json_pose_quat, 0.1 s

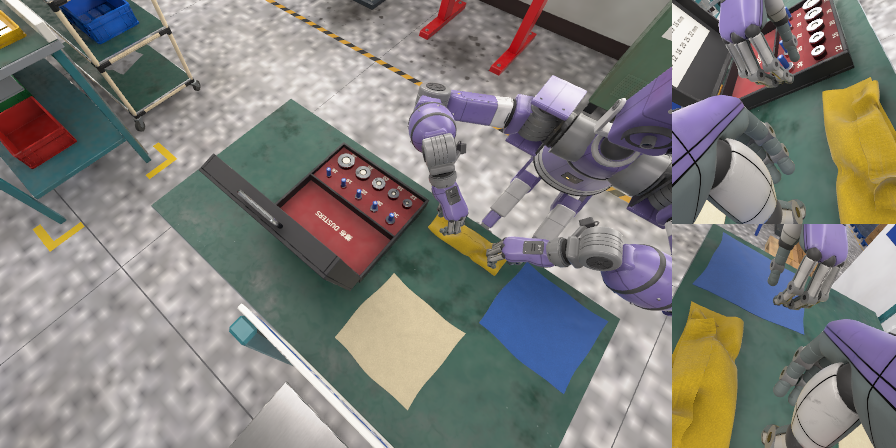R 496 -225 122, 0 -1 -100, 36 93 -1, 28, tips 16 27 124, 21 69 126, 4 69 125, -13 69 121. L 496 -47 121, 0 0 -100, -35 94 0, 24, tips 15 -28 124, 21 -67 125, 4 -67 125, -12 -69 122. Base. Camera 1004 -182 919, -33 -30 -89, -66 76 -1
{"right": {"position": [0.496, -0.225, 0.122], "rotation": [0.000, -0.183, -0.983, 0.003], "gripper": 0.028, "thumb": [0.016, 0.027, 0.124], "index": [0.021, 0.069, 0.126], "middle": [0.004, 0.069, 0.125], "ring": [-0.013, 0.069, 0.121]}, "left": {"position": [0.496, -0.047, 0.121], "rotation": [0.000, -0.180, 0.984, -0.001], "gripper": 0.024, "thumb": [0.015, -0.028, 0.124], "index": [0.021, -0.067, 0.125], "middle": [0.004, -0.067, 0.125], "ring": [-0.012, -0.069, 0.122]}, "base": [0.000, 0.000, 0.000]}

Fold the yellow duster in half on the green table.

{"right": {"position": [0.491, -0.226, 0.113], "rotation": [0.001, -0.256, -0.967, 0.003], "gripper": 0.021, "thumb": [0.015, 0.027, 0.124], "index": [0.021, 0.067, 0.125], "middle": [0.005, 0.069, 0.125]}, "left": {"position": [0.491, -0.049, 0.113], "rotation": [0.000, -0.256, 0.967, -0.001], "gripper": 0.027, "thumb": [0.015, -0.026, 0.124], "index": [0.021, -0.068, 0.126], "middle": [0.004, -0.068, 0.125], "ring": [-0.013, -0.069, 0.122]}}
